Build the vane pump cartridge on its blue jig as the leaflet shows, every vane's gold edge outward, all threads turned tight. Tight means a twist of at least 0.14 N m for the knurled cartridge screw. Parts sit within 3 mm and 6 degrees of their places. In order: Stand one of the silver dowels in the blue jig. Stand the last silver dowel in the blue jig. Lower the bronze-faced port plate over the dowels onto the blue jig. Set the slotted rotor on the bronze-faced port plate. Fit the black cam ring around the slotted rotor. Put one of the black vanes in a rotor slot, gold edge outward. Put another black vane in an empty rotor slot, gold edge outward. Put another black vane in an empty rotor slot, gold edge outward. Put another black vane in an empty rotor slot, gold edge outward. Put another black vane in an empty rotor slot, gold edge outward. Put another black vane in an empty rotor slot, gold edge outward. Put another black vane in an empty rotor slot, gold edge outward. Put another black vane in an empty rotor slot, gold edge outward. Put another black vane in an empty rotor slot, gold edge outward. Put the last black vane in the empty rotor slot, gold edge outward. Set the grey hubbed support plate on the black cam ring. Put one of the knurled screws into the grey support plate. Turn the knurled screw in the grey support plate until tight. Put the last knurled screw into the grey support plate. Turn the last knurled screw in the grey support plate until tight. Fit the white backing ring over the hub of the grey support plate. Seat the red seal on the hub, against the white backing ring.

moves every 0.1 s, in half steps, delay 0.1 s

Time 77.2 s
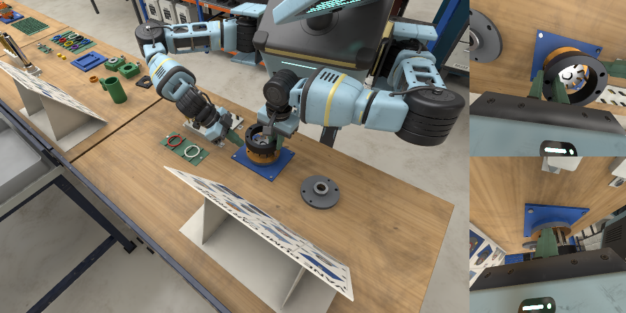C551 R496660393565575487520500598000e421602466 L521651382498600501421498561018e589590345

R510504497 L500504500
R509504498 L498502501
R507504499 L498502501
R507504499 L500504500
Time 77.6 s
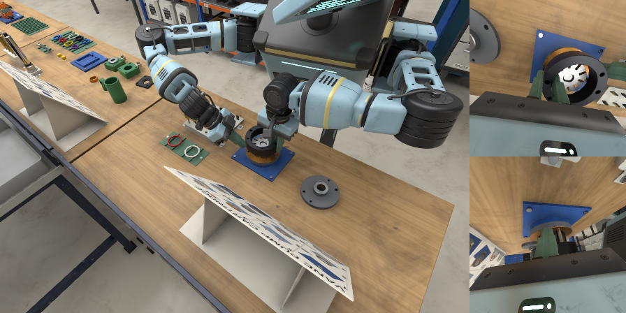C551 R498660393565575487520499598000e422602464 L522654382498600501421498561018e589592345

L500508500
R497498500 L500494500
R496498501
hold
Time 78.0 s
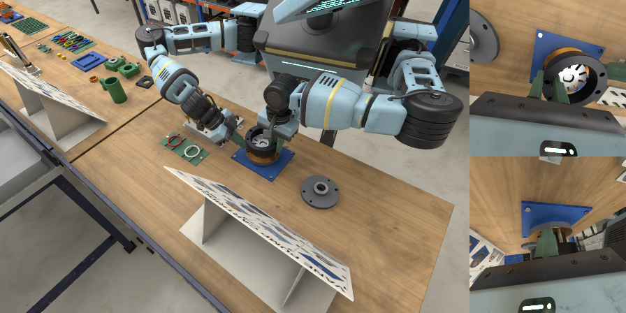C551 R498661393565575487520499598000e422603463 L522654382498600502421498561018e589592345

hold
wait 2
R496498501 L498492501
R490498503 L500490500
R487496503
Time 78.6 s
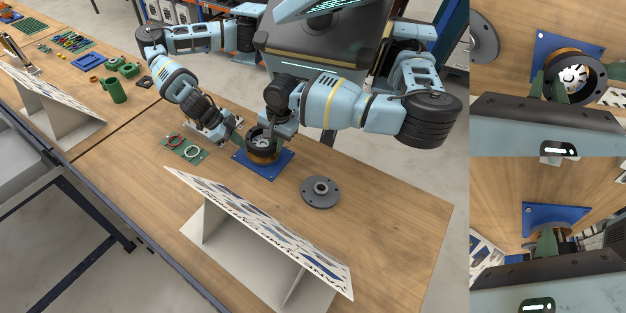C551 R498661393565575487520499598000e422603464 L522654382499600501421498561018e589592345

R487498503
hold
R498500501
R500498500
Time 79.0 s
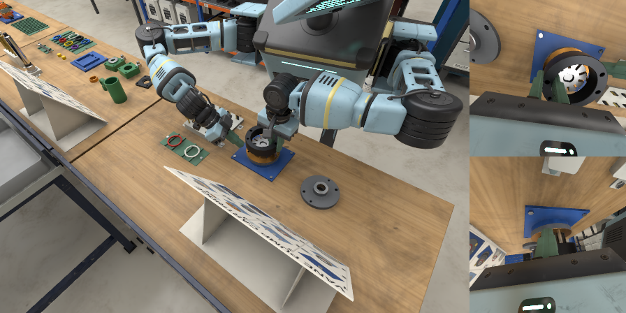C551 R495660393565575487520499598000e421603466 L522653382499600501421498561018e589592345

hold
L498492501
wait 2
L498496501
L498498501
L500500500
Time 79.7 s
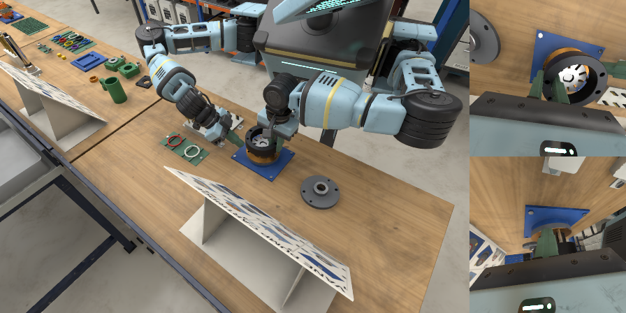C551 R495660393565575487520500598000e421603466 L521654382499600501421498561018e589592345

L500500500
hold
L500498500
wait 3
L502496499
L500496497
L497496500
hold
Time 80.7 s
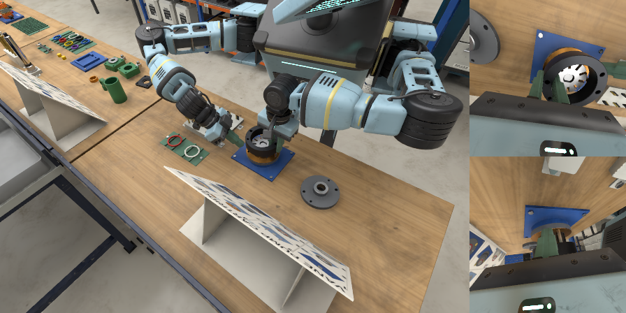C551 R495660393565575487520500598000e421603466 L522654382498600502421498561018e589592345

hold
L496498501501500504500
L497496503
L498496504
hold
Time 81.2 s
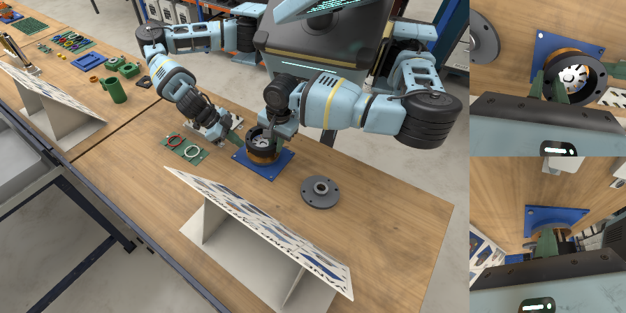C551 R495660393565575487520500598000e421603466 L522654382499600501421498561018e589592345

hold
L503498503
hold
L501496502
L502496499
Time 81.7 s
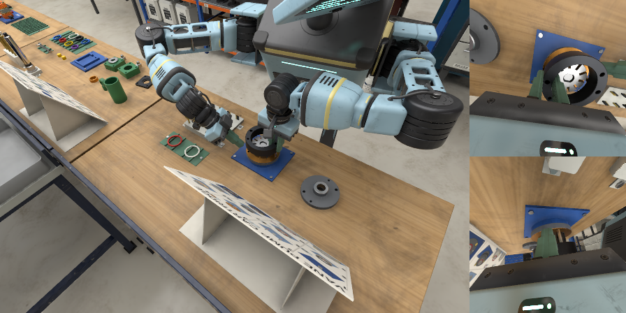C551 R495660393565575487520500598000e421603466 L522654382498600501420498561018e589592345

hold
L500498497
L499498496
L498496494
L496496493
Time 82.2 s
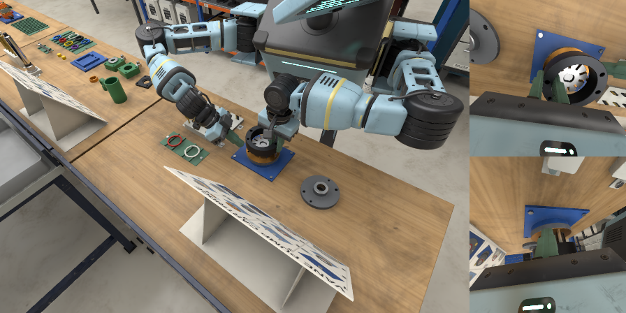C551 R495660393565575487520500598000e421603466 L522654382498600502421497561018e590592345

L495496494
hold
L495496497
L492496496
L490496498
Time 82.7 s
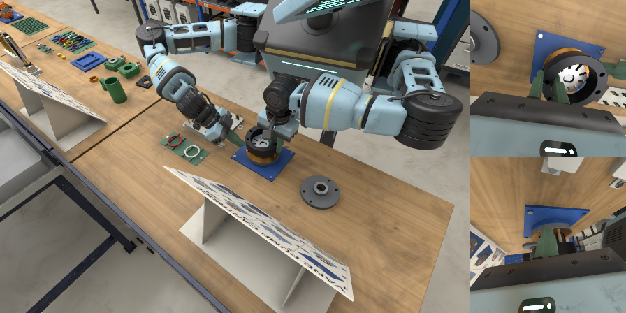C551 R495660393565575487520500598000e421603466 L522654381499600502421498561018e589592345

L490496501
L491496502
L493496504
L495496504
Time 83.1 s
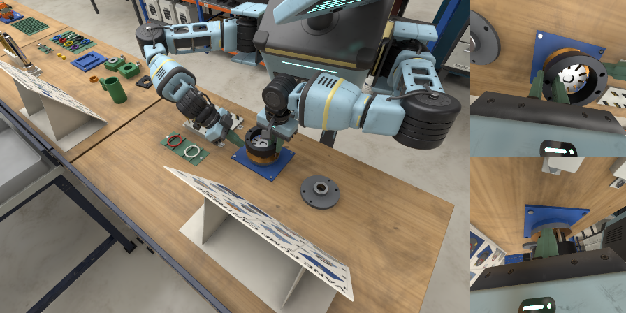C551 R495660393565575487520500598000e421603466 L521654381499600501421499561018e588592345

L497496503501502504500
L500496503
L500496503502504506500
L501496502502502506500
